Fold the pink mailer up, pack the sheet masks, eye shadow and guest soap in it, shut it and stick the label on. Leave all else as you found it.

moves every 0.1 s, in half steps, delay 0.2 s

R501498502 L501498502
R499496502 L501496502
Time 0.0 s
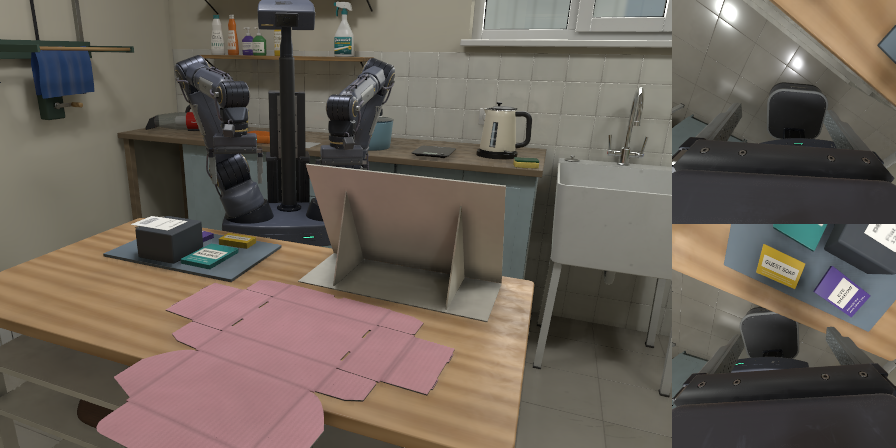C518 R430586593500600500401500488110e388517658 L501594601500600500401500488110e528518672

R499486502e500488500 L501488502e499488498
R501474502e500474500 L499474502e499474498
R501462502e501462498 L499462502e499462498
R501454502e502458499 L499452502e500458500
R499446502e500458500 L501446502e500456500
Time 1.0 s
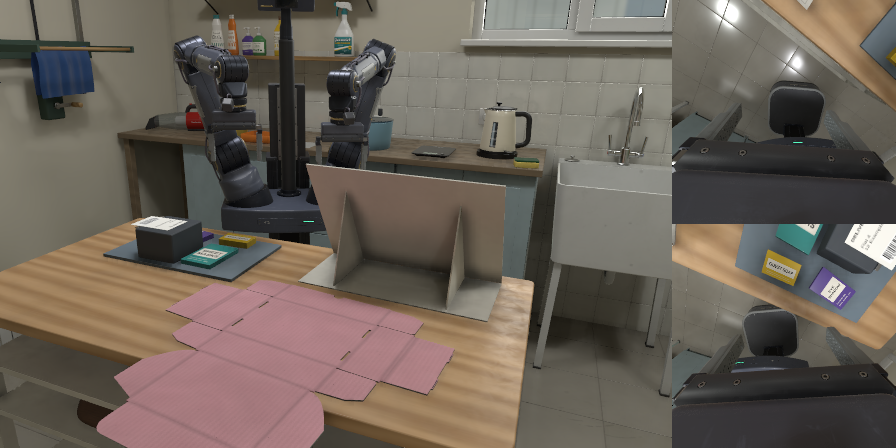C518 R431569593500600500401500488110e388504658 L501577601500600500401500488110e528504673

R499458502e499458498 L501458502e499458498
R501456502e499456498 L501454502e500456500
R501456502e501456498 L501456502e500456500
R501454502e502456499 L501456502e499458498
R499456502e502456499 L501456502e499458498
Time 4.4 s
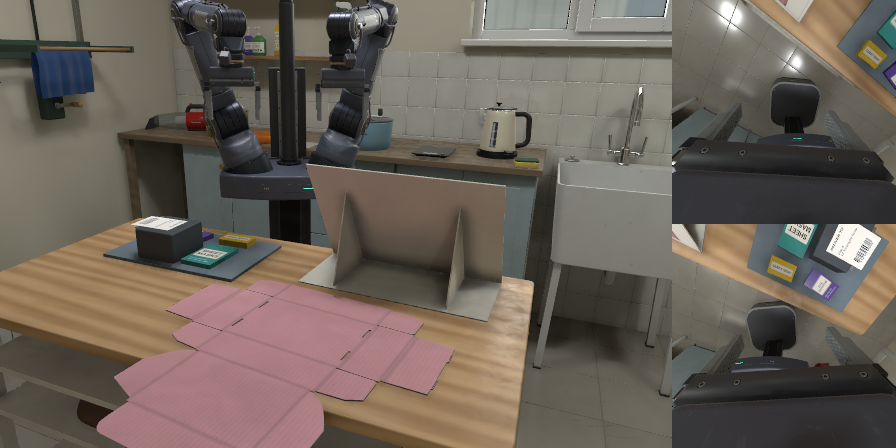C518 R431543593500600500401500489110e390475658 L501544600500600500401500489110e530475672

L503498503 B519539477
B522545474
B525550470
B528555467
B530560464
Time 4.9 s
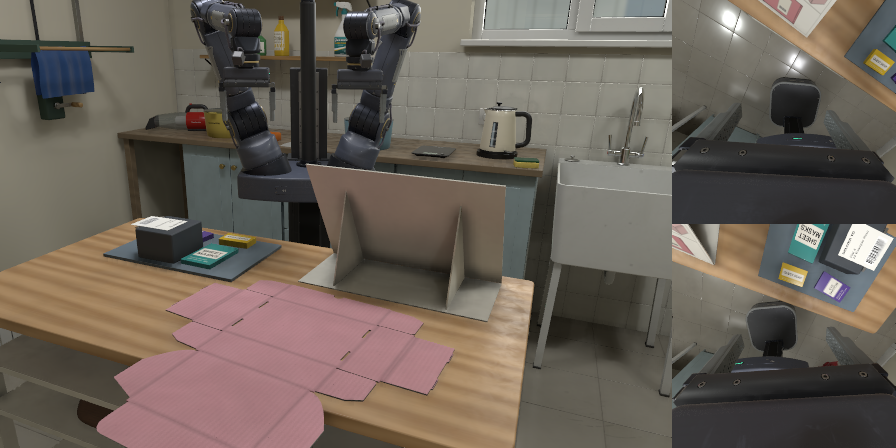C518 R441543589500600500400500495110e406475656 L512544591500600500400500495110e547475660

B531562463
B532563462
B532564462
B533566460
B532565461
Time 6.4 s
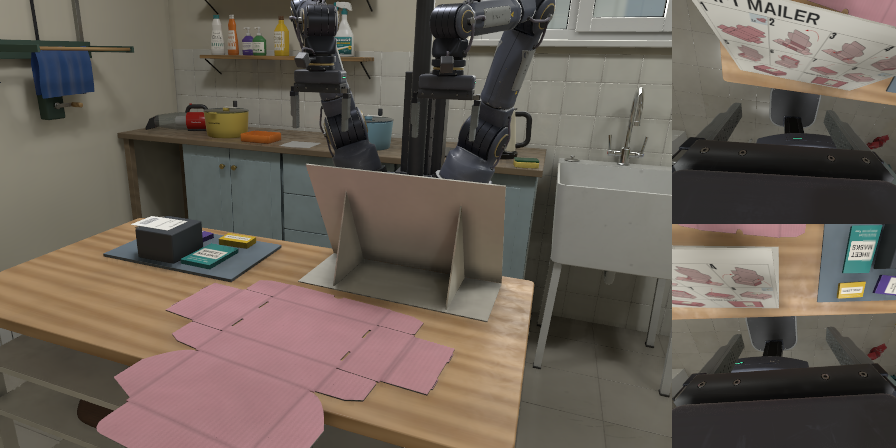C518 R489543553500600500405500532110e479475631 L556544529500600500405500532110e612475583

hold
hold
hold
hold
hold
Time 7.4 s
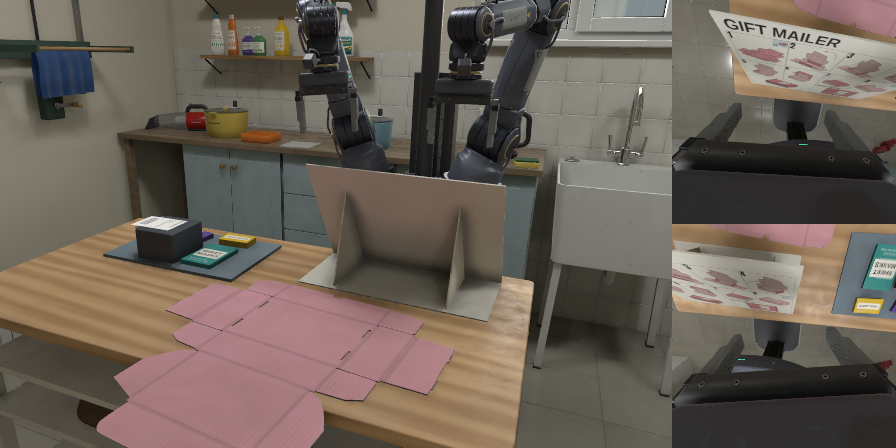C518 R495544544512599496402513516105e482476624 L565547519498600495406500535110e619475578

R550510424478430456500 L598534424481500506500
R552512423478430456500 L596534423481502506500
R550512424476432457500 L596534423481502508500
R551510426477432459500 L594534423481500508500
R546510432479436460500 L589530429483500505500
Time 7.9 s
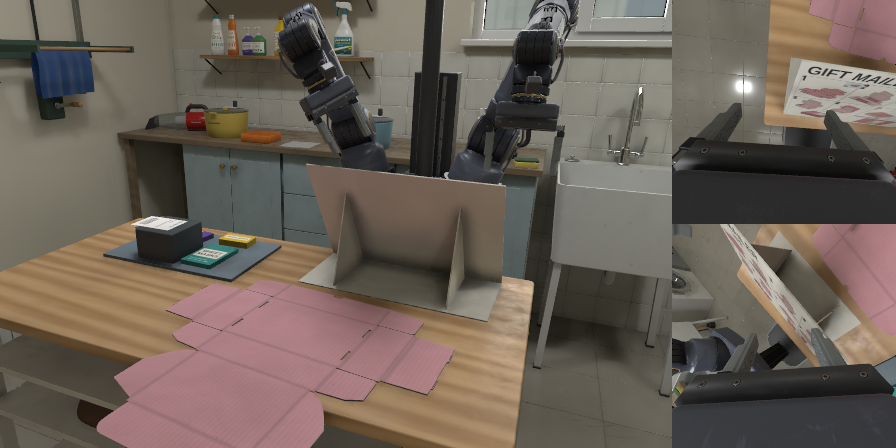C518 R508547523551586498424544452070e475487602 L590556497492597479407500537110e624476579

R531508457486460475500 L557518455489500504500
R512502486495484489500 L523506485494500502500
hold
hold
hold
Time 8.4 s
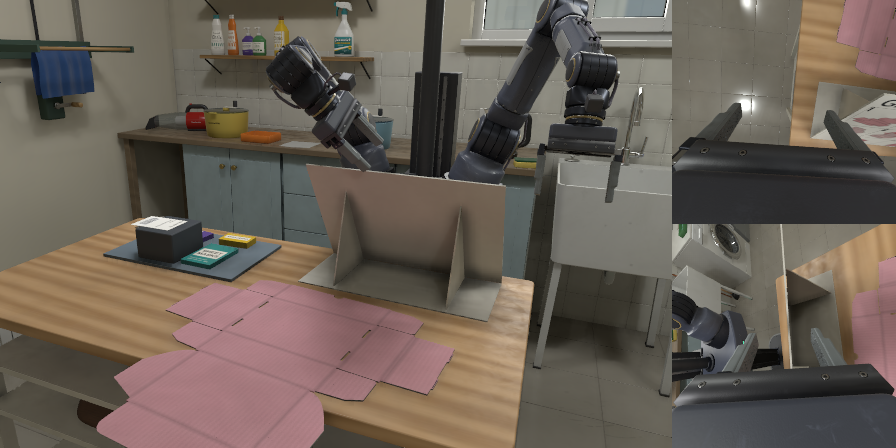C518 R517550509570570514466550421070e474506580 L608563482487594469407499537110e626479574

hold
R498500501 L496498501
L494498502
R499500502
hold
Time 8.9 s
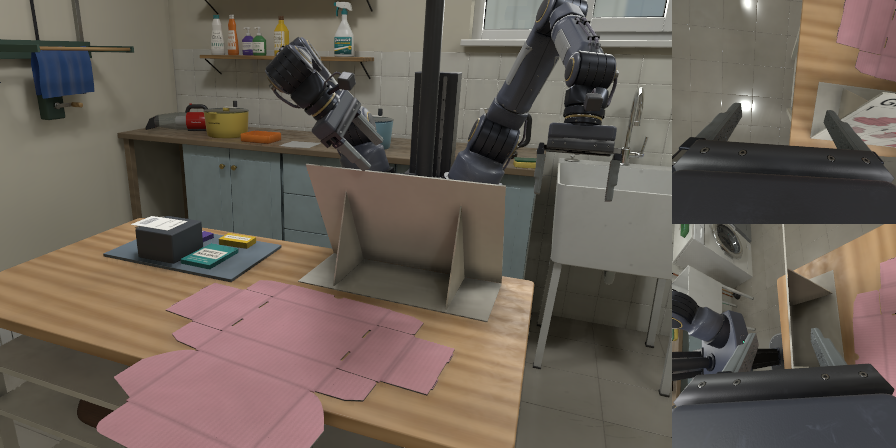C518 R517549509570570514466550421070e474506580 L608563483487594468407500537110e626479574

hold
R536542502498502501500
R568580502498504501470
R569580506500504500500
R545548505500502500460
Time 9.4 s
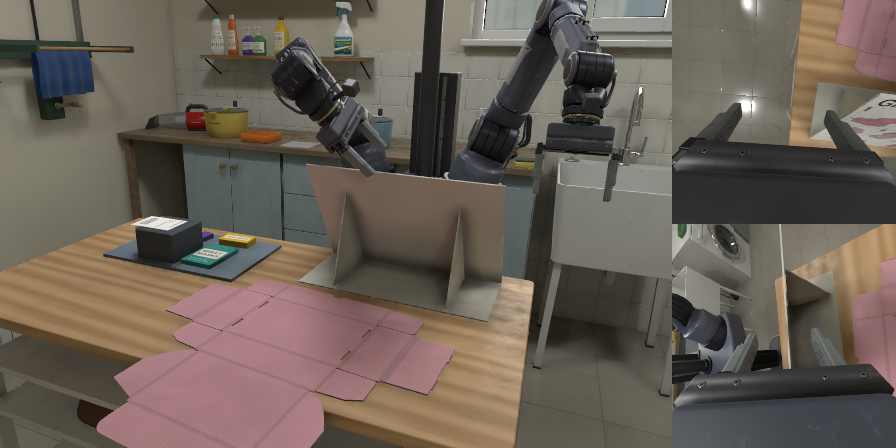C518 R522556509570570513465550421070e475506579 L607563483487594468407500537110e626479574

R523522506500500500460
R507506504500500500460
R499498502500502500460
R499498502500500500460
R499498502498500501471
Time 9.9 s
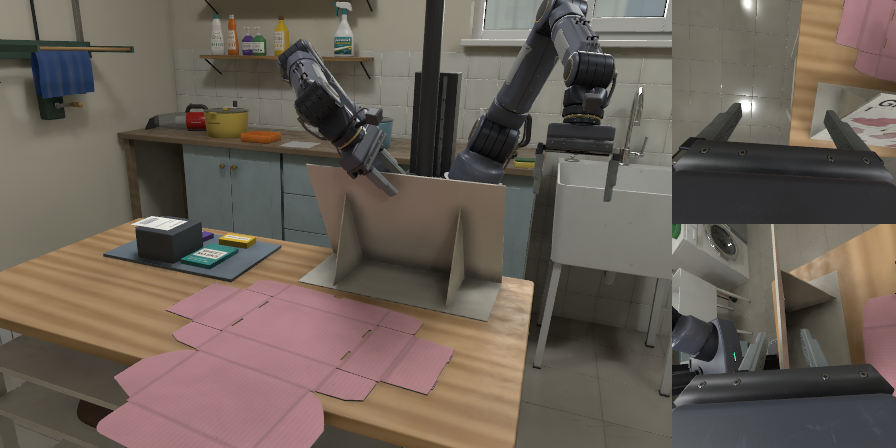C518 R530565509570570513464550421044e476507578 L607563482487594468407500537110e626479574

hold
hold
hold
hold
R492448502500506500500
R480398504500514500500
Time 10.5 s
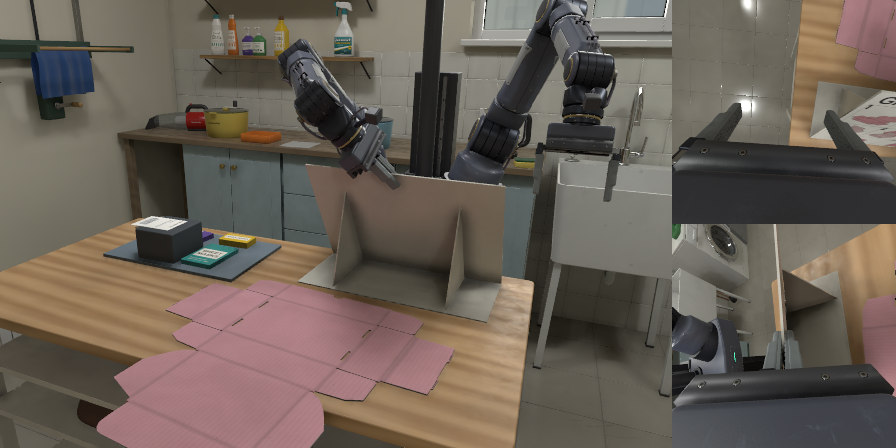C518 R530565509570570512464550421003e476507578 L607563482487594468407500537110e626479574

R461384508498528501500
R440412514499542498500
R417438515501556498500
R400456516502566499500
R393474518502566501500
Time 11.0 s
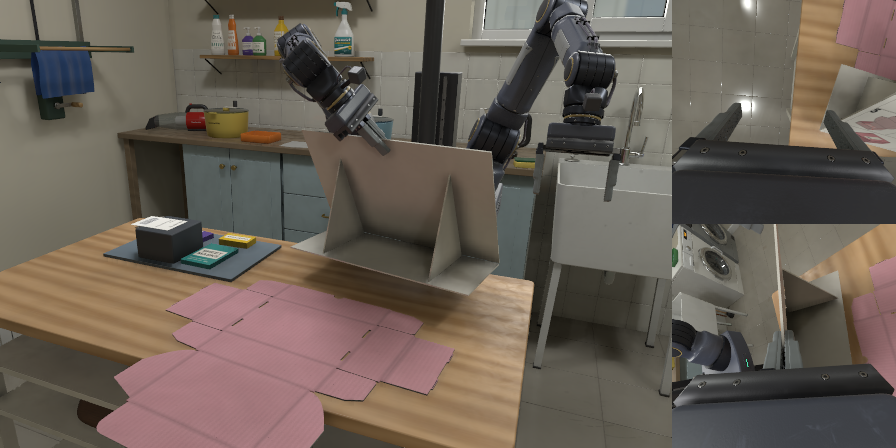C518 R523546510571570498449549429003e473497589 L607563483487594468407500537110e626479574

R389480519502564499500
R379486520500566500500
R373492522500566500500
R369494521502566499500
R369494521502566499500 L492500500
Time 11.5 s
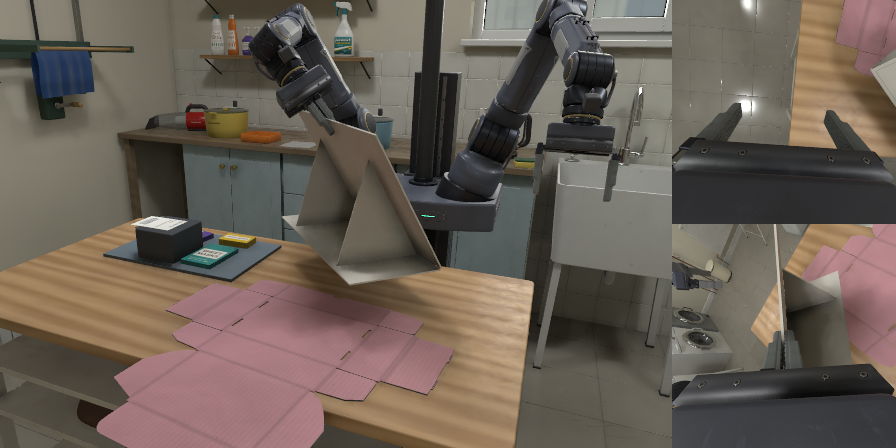C518 R495538514557570457418550471003e470484616 L607563483487594468407500537110e626479574

R370496519500564500500 L450516494496502501500
R374496520500564500500 L406530487490502503500
R370498519500564500500 L380540484489504505500
R372496518500564500500 L376538484489504505500
R374498518499564498500 L378538485489502505500
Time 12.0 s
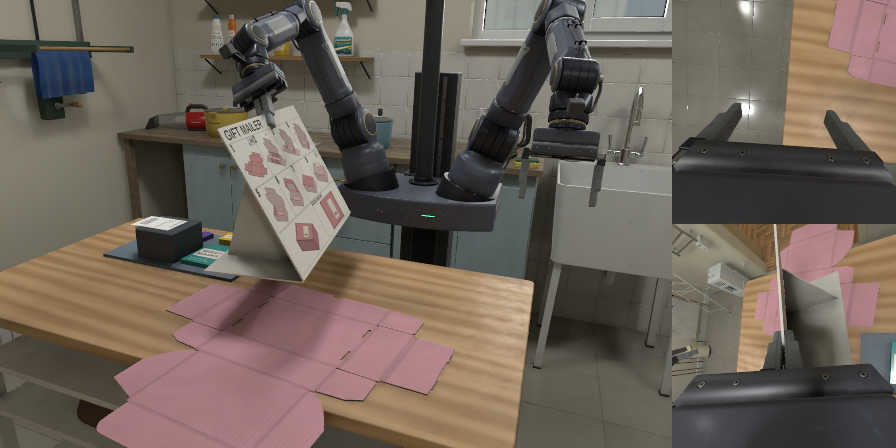C518 R460538519522570432416549524003e473479631 L597566481486593466407500538110e624479571

R373496516499564498500 L378538485489502505500
R370496513499566498500 L378540483489504505500
R371496510498566501500 L378538483489504505500
R373496510498566501500 L380538484489504505500
R375496509498566501500 L380538484489502505500
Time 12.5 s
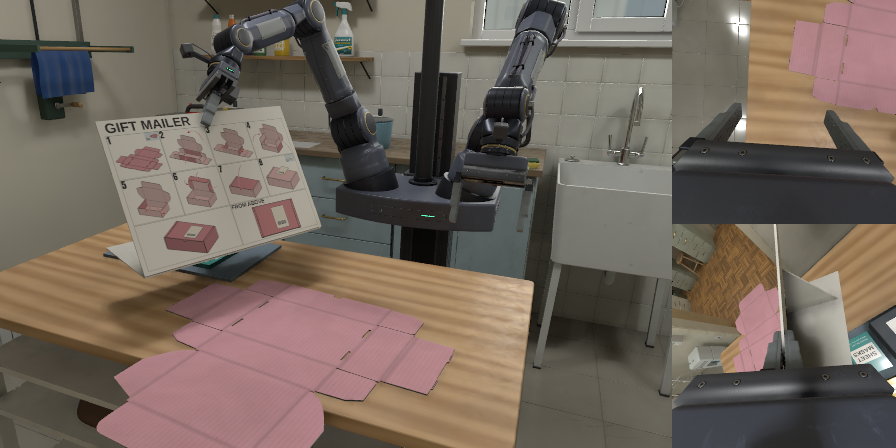C518 R425538523480571432445549568003e475478629 L564577476481589458409499541110e609483559

R376498506498568499500 L380538484489502505500
R375498503498568501500 L378538483489504505500
R379498500500568500500 L382538484489504505500
R385502500499566502500 L384538483489502505500
R405532498499554502500 L386536483489502505500
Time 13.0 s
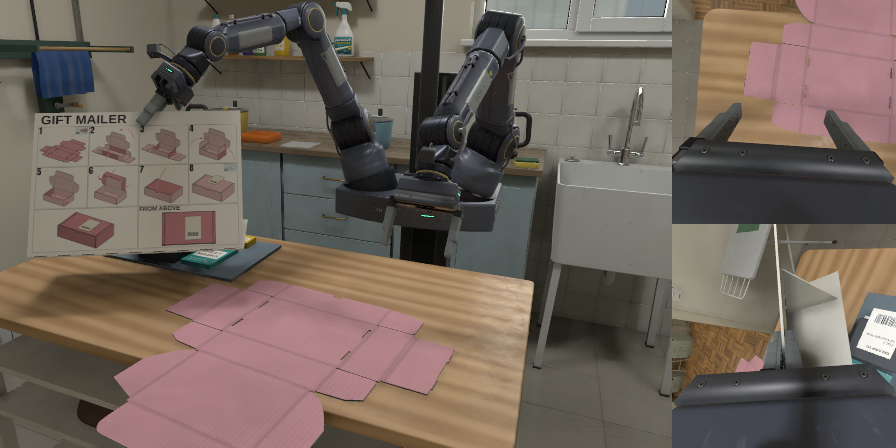C518 R391538525444571456495550587003e475483609 L532587471475583451410499543110e584492552

R422568499499542502500 L380536484489504505500
R458602498499522502500 L380538484489504505500
R487612500 L384538483489502505500
R506586500 L382538484489502505500
R507544502 L384534483489504505500
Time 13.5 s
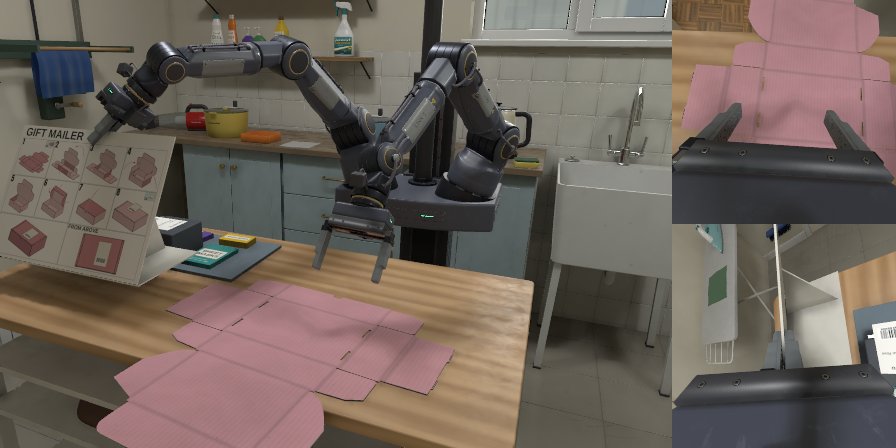C518 R367551524430570484532550580003e468504586 L500598467471578444411499546110e559508550

R507516502 L397532485489504505500
R504506501 L421526487491502505500
R504502501500500500537 L431522488493502504500
R504502501 L453514491
L480506498
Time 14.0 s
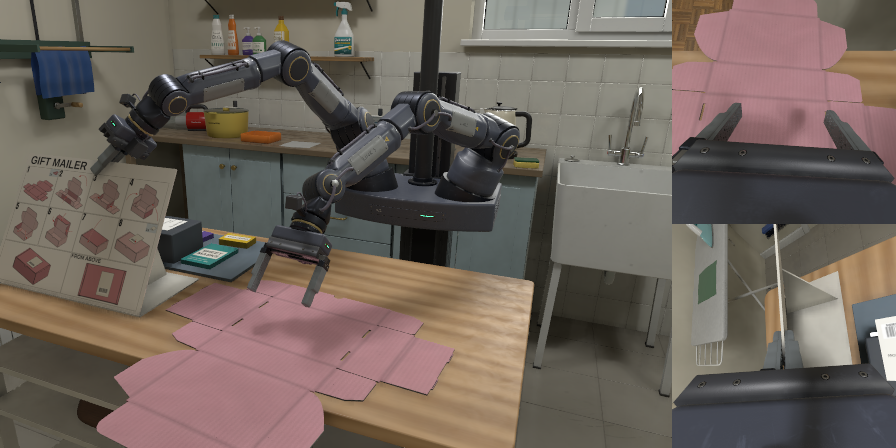C518 R367564524430570484532550581003e468507583 L471607463466571438412500548110e543535550

L498498499498500501500
hold
hold
hold
hold
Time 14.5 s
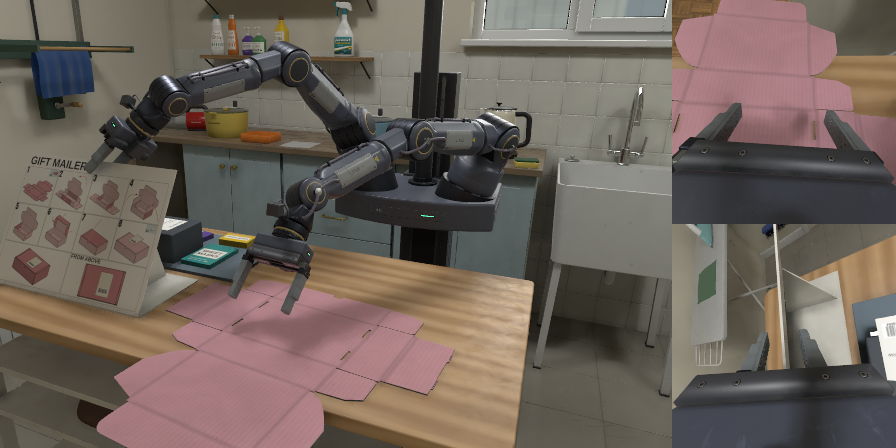C518 R368565524430570484532550581040e468507583 L464610461465570437413500549110e541547549

hold
hold
R505496503
R507494502
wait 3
R541448512
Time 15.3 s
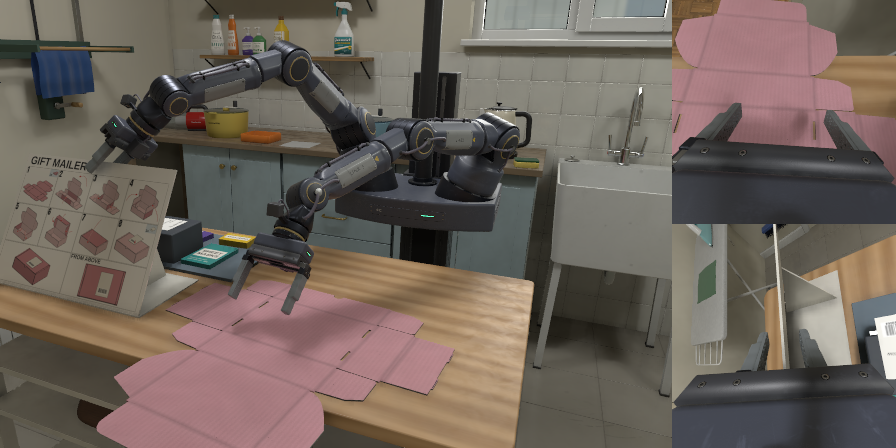C518 R368565524430570484532550581040e468507583 L464610461465570437413500549110e541547549

R578406522500496500500
R593414524508474500500
R579466520518450499500
R569490514522438497500
R573490513522434497500
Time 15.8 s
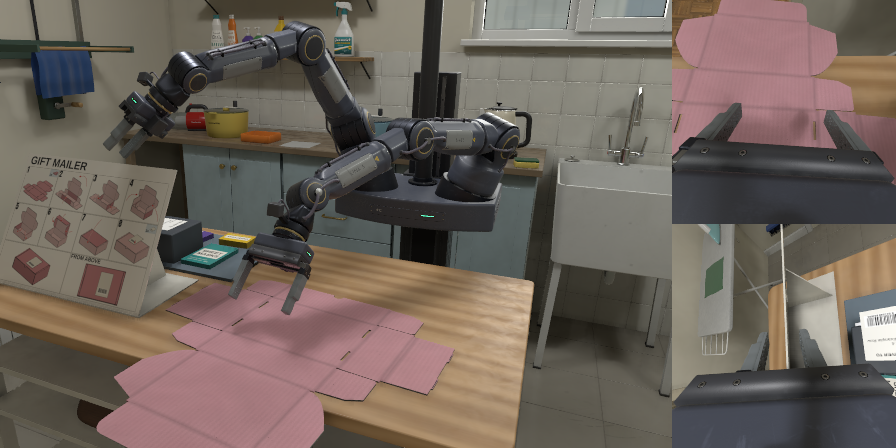C518 R381552527432570481526548584040e477493591 L464609461465570437413500549110e541547549

R576488515522432497500
R576488515522432497500
R573488513522434497500
R575488513522434497540
R573490513522434497540
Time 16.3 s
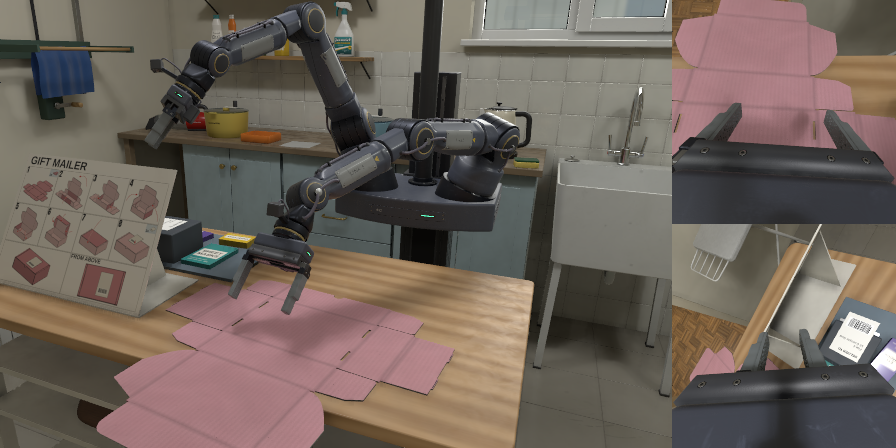C518 R398549531451577460473530592040e475482613 L464609461465570437413500549110e541547549

R572496516524432497540
R563516514522434497540
R557534514522436497540
R555546515522434497540
R555544517522434497532
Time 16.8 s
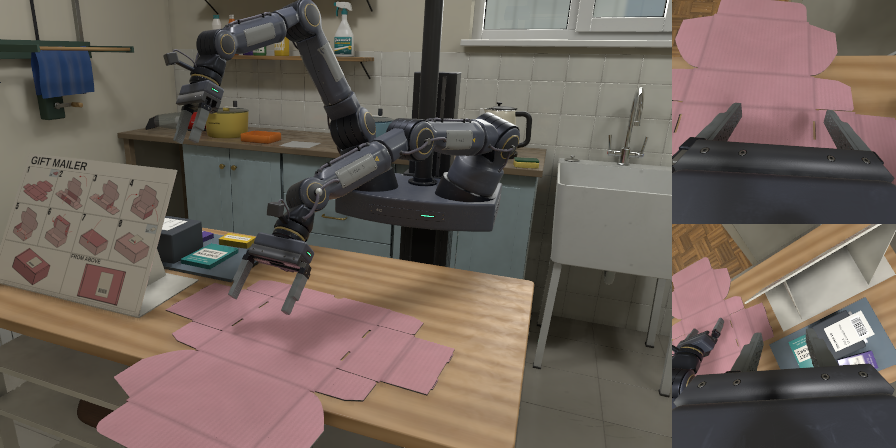C518 R415548533476586455428515568056e472480624 L464610461465570437413500549110e541547549

R555544517522434497500
R557546516523434499500
R555546515523434499500
R555546517524432497500
R555544515524434497500
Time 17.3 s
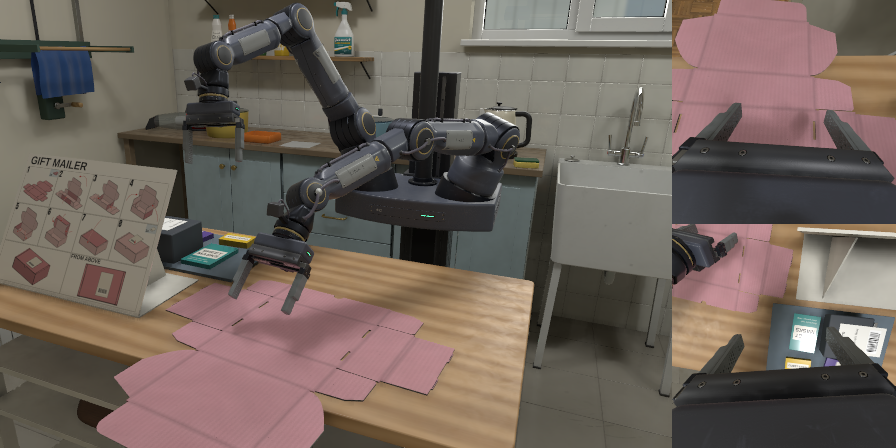C518 R430561537504595469401508512110e467484621 L464610461465570437413500549110e541547549

R553542515520438498500
R536526510513460500500
hold
hold
hold
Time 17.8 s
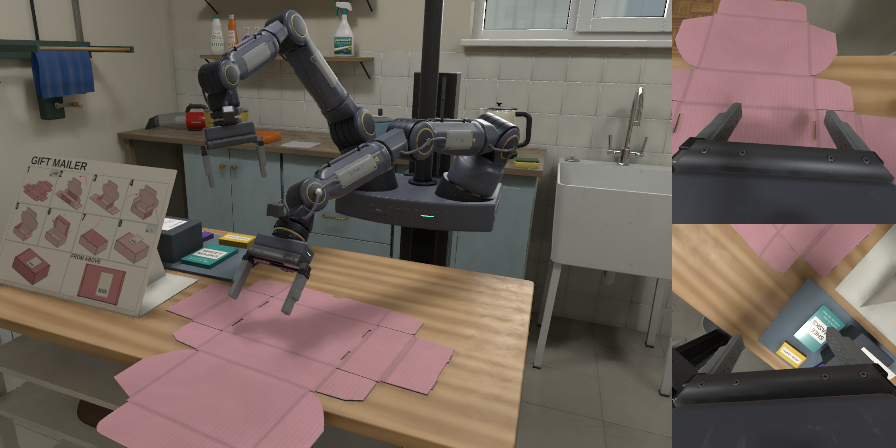C518 R442572541516598493409512461110e464488613 L464610461465570437413500549110e541547549

hold
hold
R502498501500500500500 L505498503
R502500499
hold
R502498501
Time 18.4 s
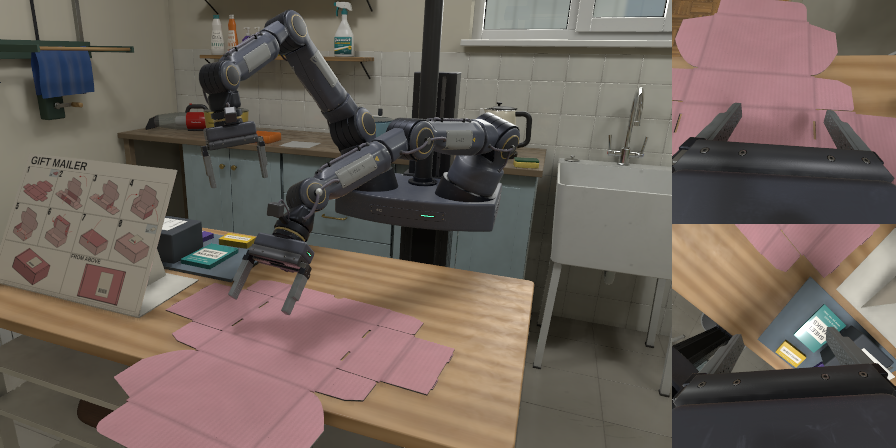C518 R443572541516599493409512460110e464488613 L464610461465570437413500549110e541547549

hold
hold
R502498501 B500505499
B501517496
B503532493
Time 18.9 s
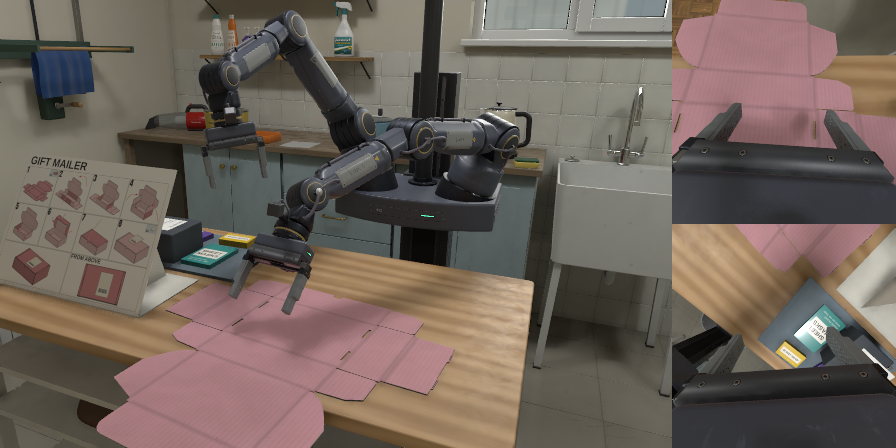C518 R443573541516598493409512461110e464488613 L464610461465570437413500549110e541547549

B504542491
B504542491
B503530494
hold
hold
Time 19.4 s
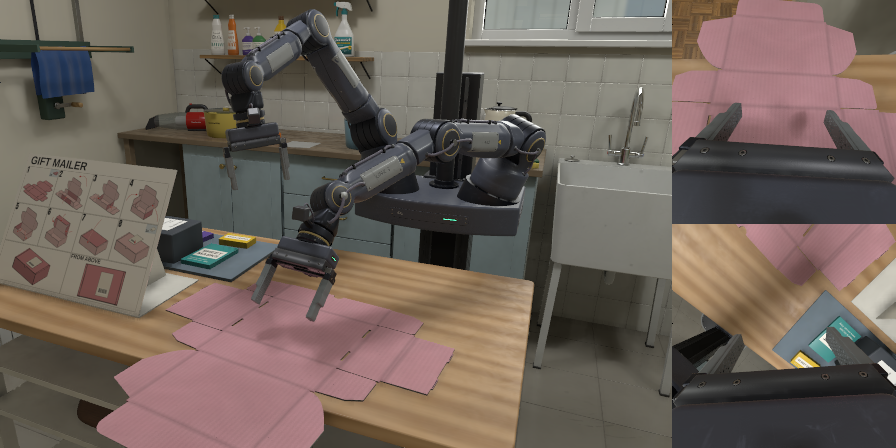C518 R457572536515599493408512463110e478488608 L477609456463570438414500551110e553547543

hold
hold
hold
L527538494500496500500
L543574491500494500500
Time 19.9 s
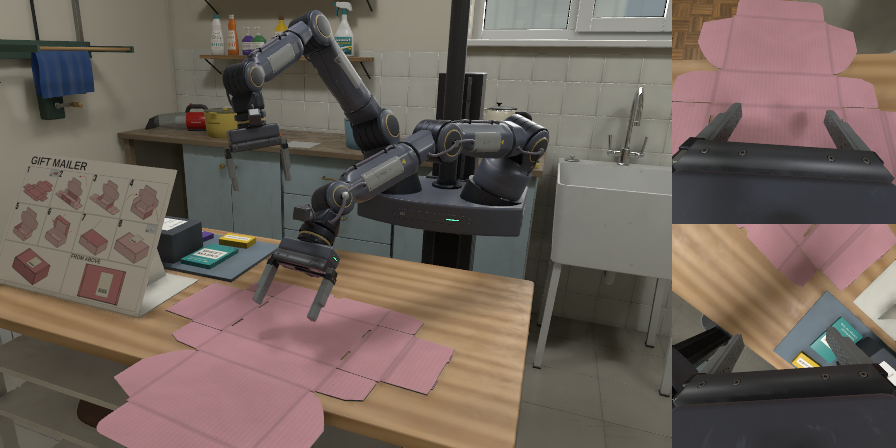C518 R457573536516598493408512463110e481489607 L476610456464570438414500551110e555547542

L538568493
L516532497
L504512501
L511512501
L543510489500498500500
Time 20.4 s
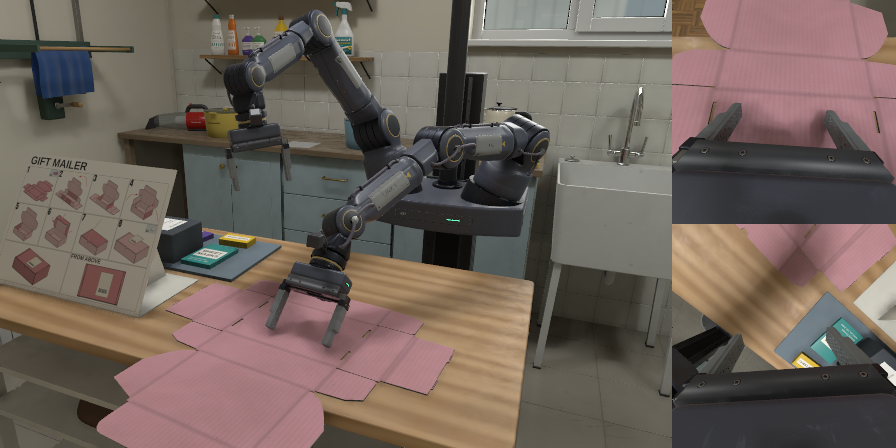C518 R457573536516599493408512463110e481489607 L482622454465570437413500549110e556550540

L579510478502494499500
L599510474502494499500
L606510478504494499500
L607510486507494496500
L608510492513492494500
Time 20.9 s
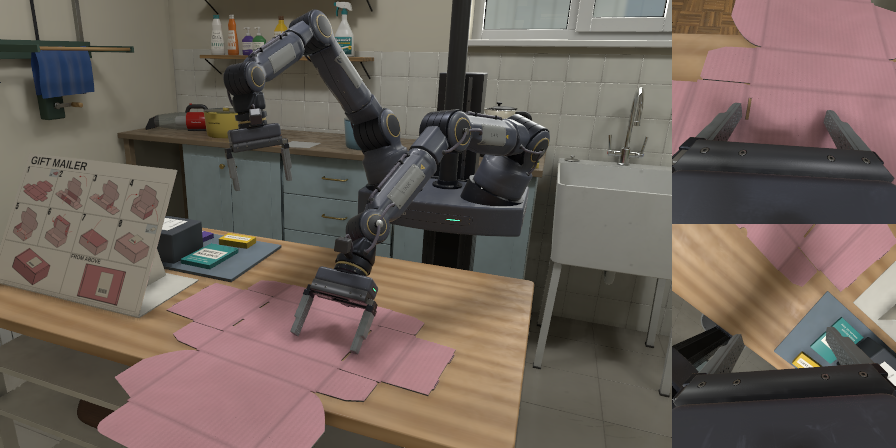C518 R457573536516598493408512463110e481489607 L497622449466569436412500547110e559541539

R502498501 L606512499520494490500
L609512506526494488500
L610512519529492487500
L609512529533492486500
L604512539533494486500
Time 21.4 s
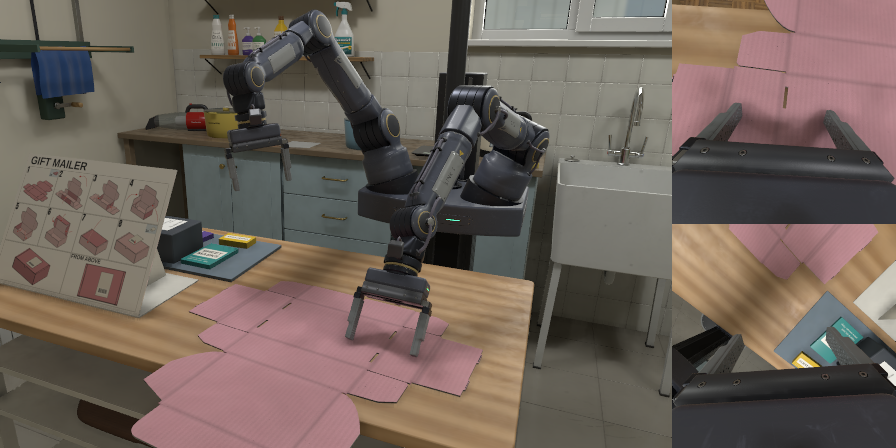C518 R457573536516598493408512463110e481489607 L519622448473577443410500543109e571528531

L598512547531494486500
L591512558528494487500
L587512565524494490500
L584512575522494491500
L579512580522492491500
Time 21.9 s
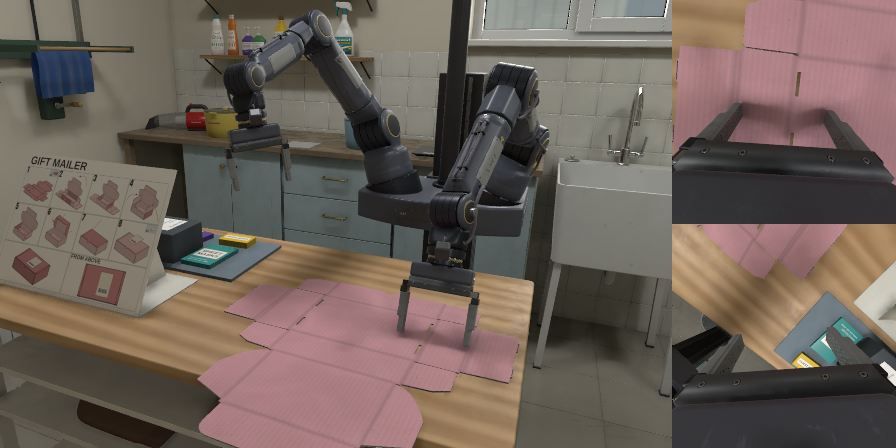C518 R457573536516598493408512463110e481489607 L545623458485592464407500538110e588517527

L572510585519494492500
L567510588511494496500
L560510593506494498500
L555510598503494497500
L551510597504494499500
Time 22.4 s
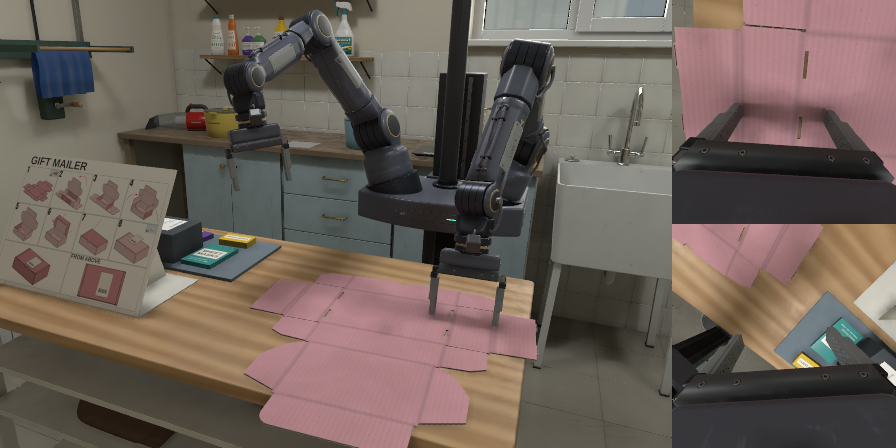C518 R457573536516598493408512463110e481489607 L561623475491596474406500533110e596505531

L548510594504494499500
L533510565
L514508531
hold
hold
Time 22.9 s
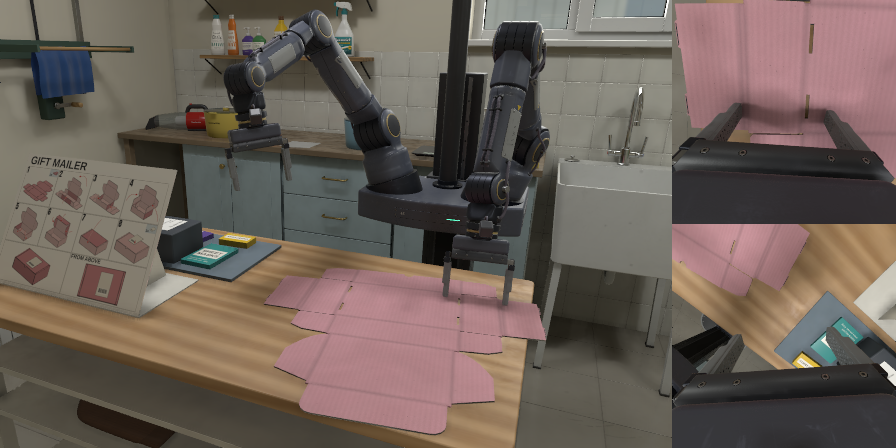C518 R457573536516599493408512463110e481489607 L572623496492596474404500529110e594496540

L531508526504520499500
L556508548504540499500
L569508556502548499500
L564508553502548499500
L543508537502530499500
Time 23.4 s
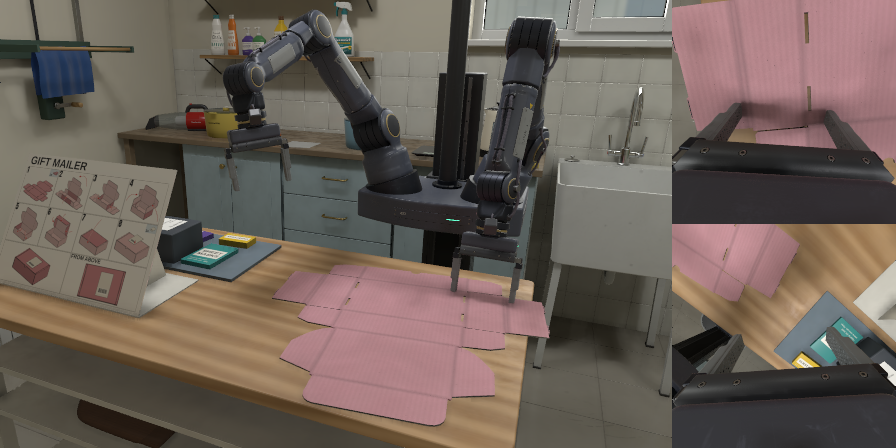C518 R457573536516598493408512463110e481489607 L577623501489596476409500542110e600494540

L520508519502512499500
hold
L506508506
R508502498500498500500 L503504510503502497460
R540520475498488501500 L494482529508514491460
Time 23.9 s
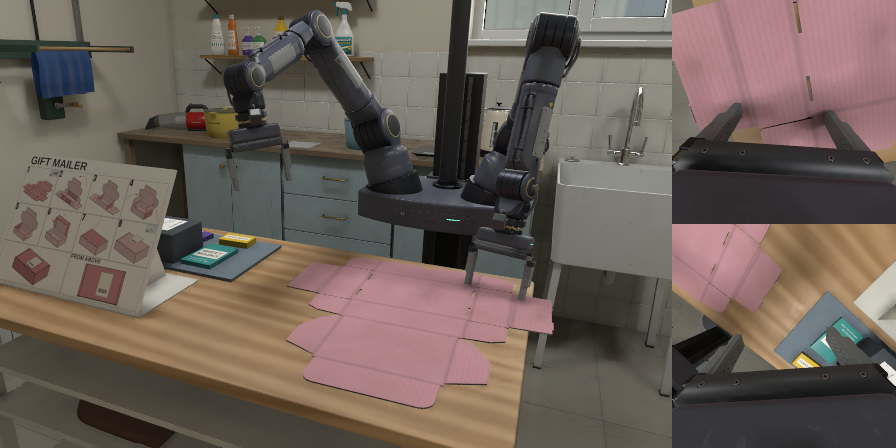C518 R457573536516599493408512463110e481489607 L585623507483596478421500561110e610492539

R577542449494474500500 L478460553510526486460
R596552437492468500500 L458460574510532486500
R594552438492468500500 L444480590512534486460e475486522
R595552435494468500500 L436490597512534486460
R597554433493468498500 L436494597512534486460
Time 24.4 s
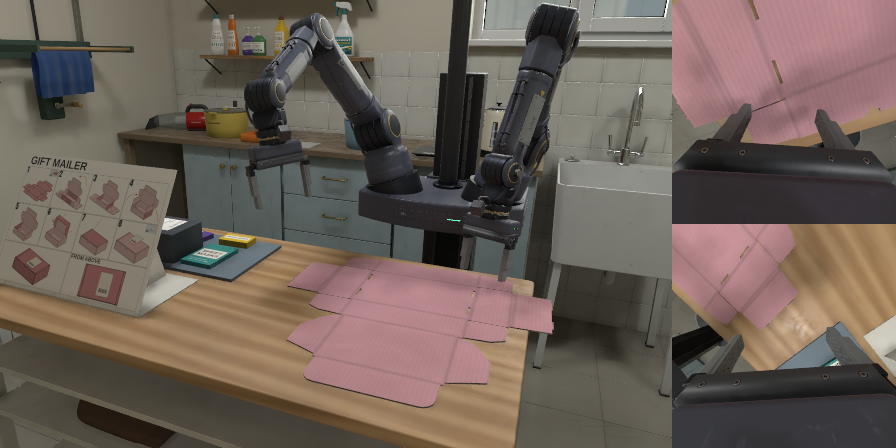C518 R470580527517598492414510449110e481491600 L581617517488598486431502572085e611487544

R597554433491468499500 L448512591512532486460
R595554435492468500500 L465528578511530488460
R593552436492468500500 L483522547506518494461
R596554437491468499500 L495508518503508497500
R592560445491468499500
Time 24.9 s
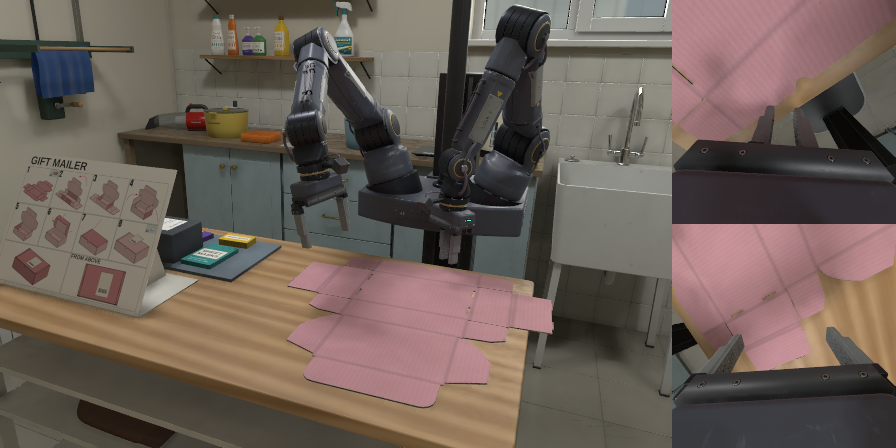C518 R497596507520598492435507424110e485500583 L566620542500600499457500590017e597488547

R588570452492468500500
R581586463492468500500
R573588471492470500500
R541554485494482500500
R515518495
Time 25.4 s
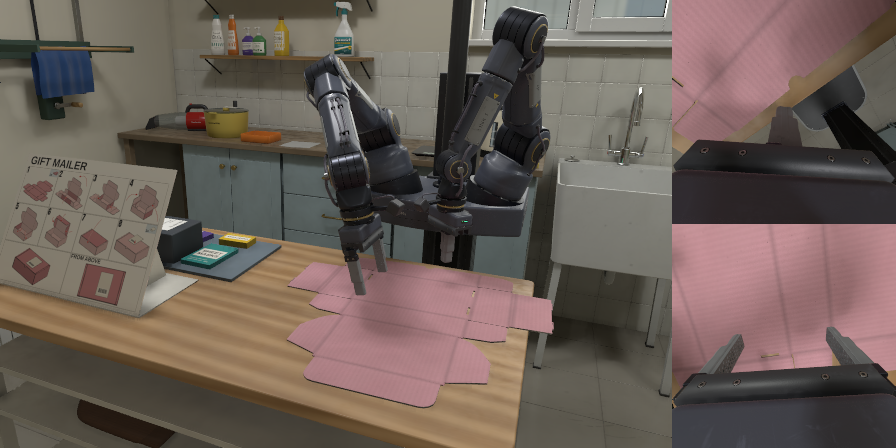C518 R518613495523597492458502409110e493515566 L565620542501600500458500591000e596489547

hold
hold
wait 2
R499498502 L503500503
R497498505
hold
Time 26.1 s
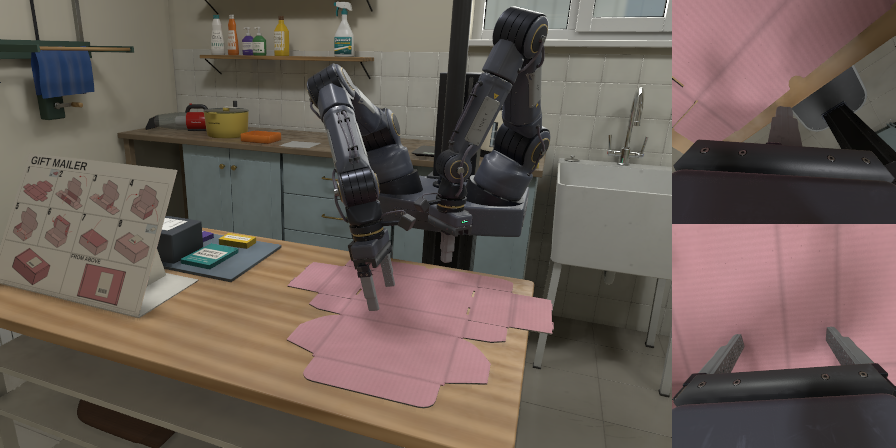C518 R523620493524597491466500406110e495521562 L565620542501600500458500591000e596489547

hold
R500498500
hold
R501502504
R504510507
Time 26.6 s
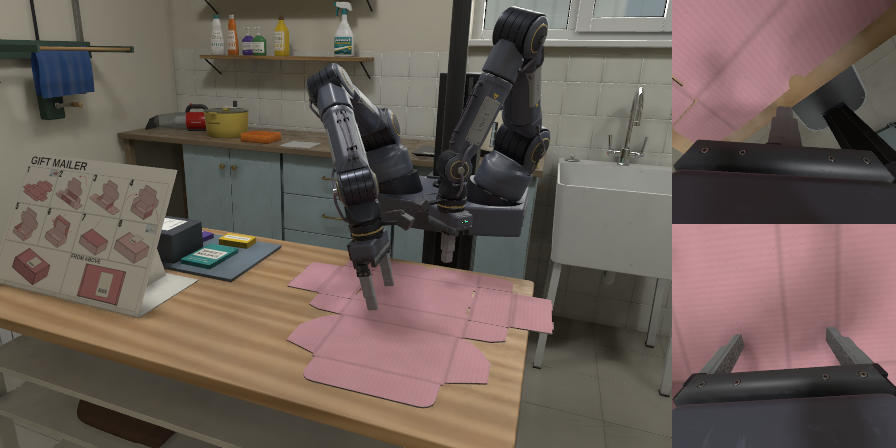C518 R523620493524597491465500406110e494520562 L566620542501600500458500591000e596489547

R504516507 L499506502
R504514505 L495520504501498502500
R501514504 L495524504
R501516502 L497516503
R501518502 L499508496
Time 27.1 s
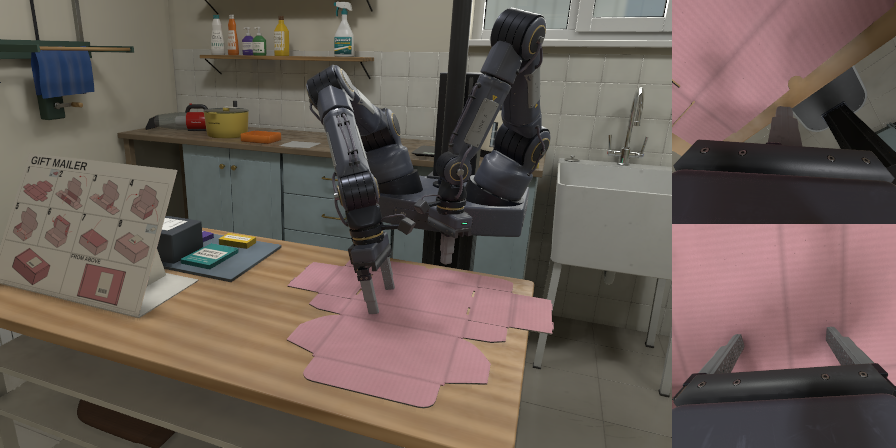C518 R524623494524597491465500406110e494521562 L565621542500600500458500591000e594491546

L497504490
R499518502 L496498489
L498496492
L498492494
L498482492498500501500
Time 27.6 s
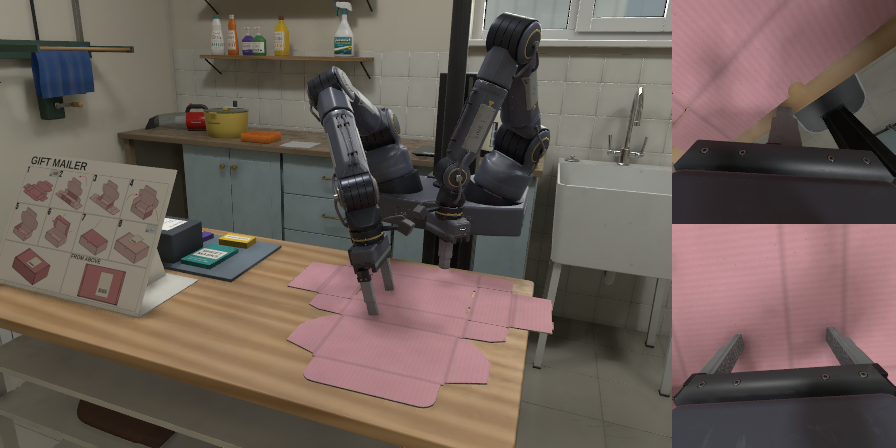C518 R524623494524597491465500406110e494522561 L564624542500600501458499591000e592493545

L495474489
L494470487
L493468485
R502518506 L490466482
L491472484
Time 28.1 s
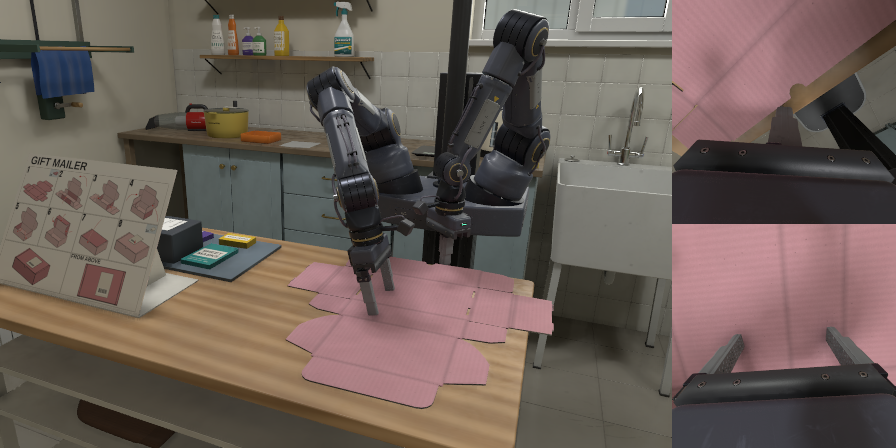C518 R523623493524597491465500406110e494522561 L564620540501600501457499590000e596491545

L493482490
L494492494
hold
hold
L491486486
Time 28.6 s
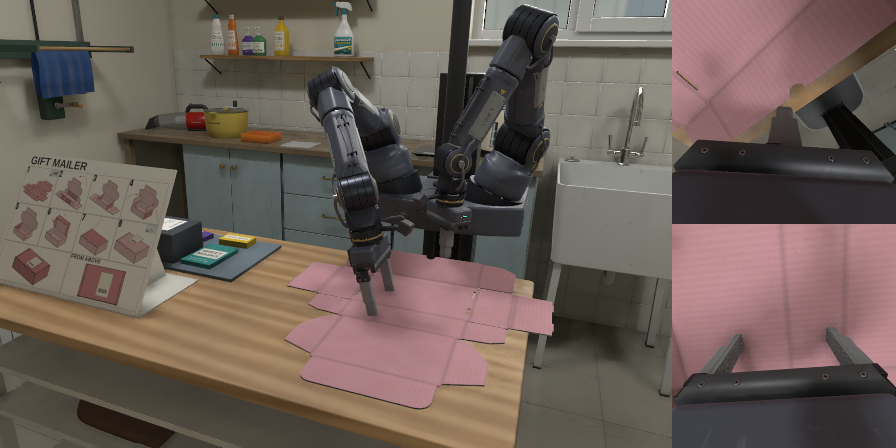C518 R523623493524597491464500407110e494522561 L564616538501600501458499591000e601489546

L487476477
L485472471
L490478476
L490482474
L488486468496500501500
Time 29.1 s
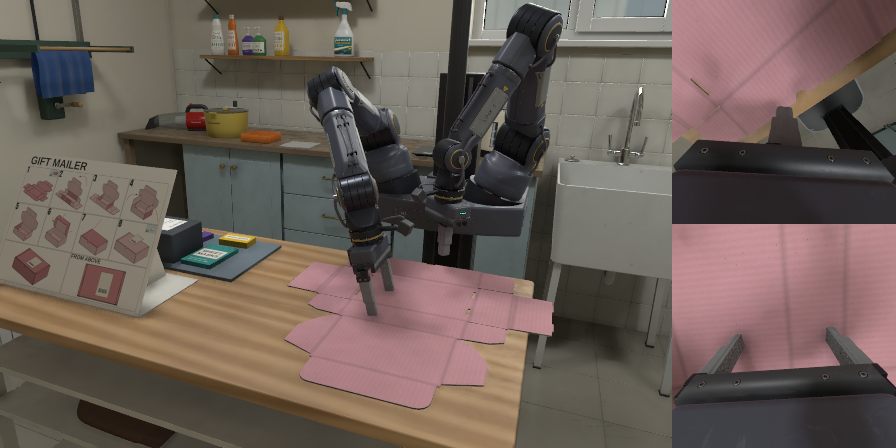C518 R523623493524597491464500407110e494522561 L562612534500600500457500591000e603488546

L486492462490500503500
L485498457487500504500
L483508453485500507500
L483516453485500507500
L486524460490500503500
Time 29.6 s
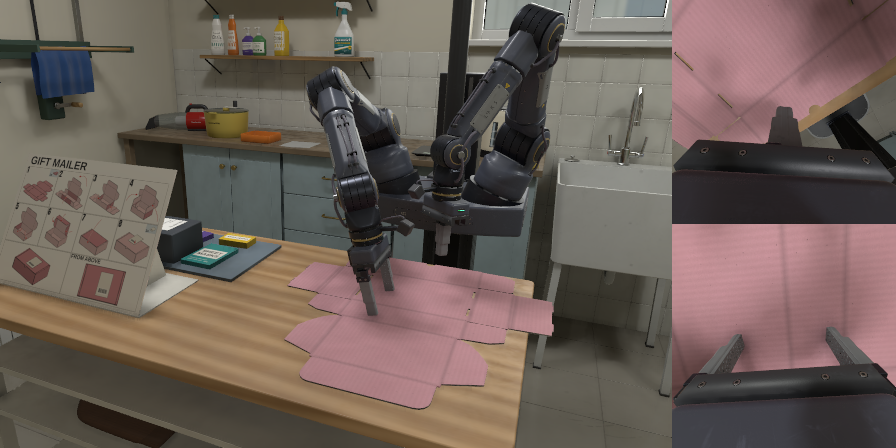C518 R523623493524597491464500407110e494522561 L558610525498600495457504590000e603488545

L485528465494500502500
L491534469
L493534477
L493532485
L498524492
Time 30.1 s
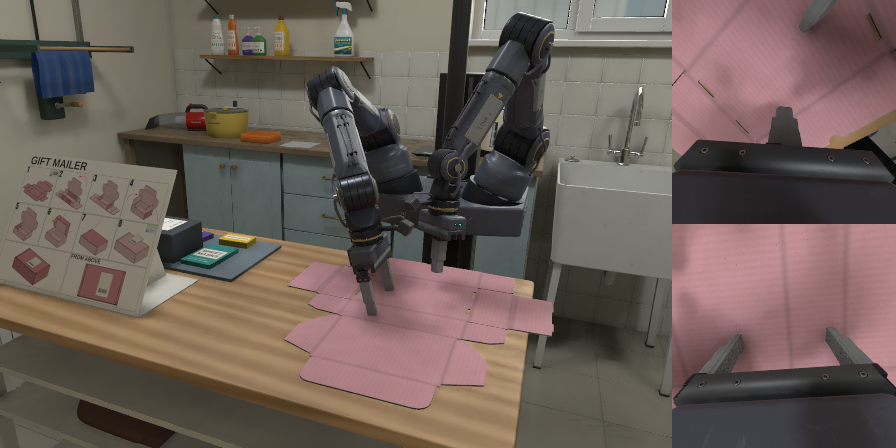C518 R523623493524597491464500407110e494522562 L555616514495599487457509590000e597493541

L499514496
L500500500
L505470511
L509446522
L515440543
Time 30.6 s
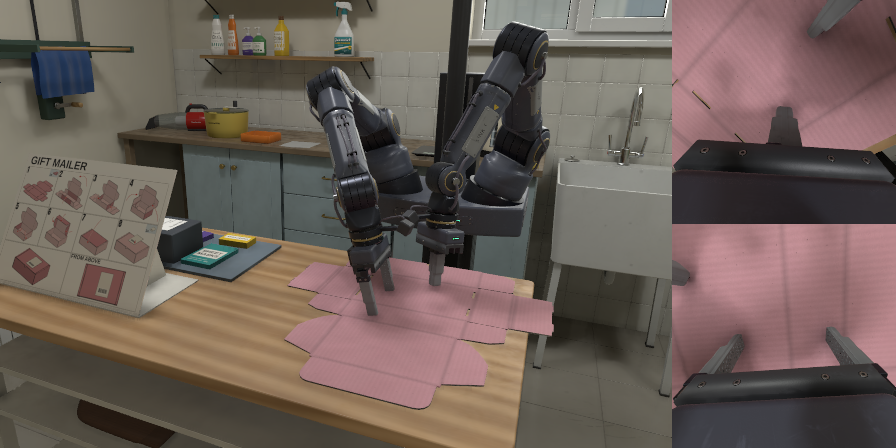C518 R523623493524597491464500407110e494522562 L553621512495599487457509590000e594497538

L521452563
L526474571
L525492568
L517500543
hold
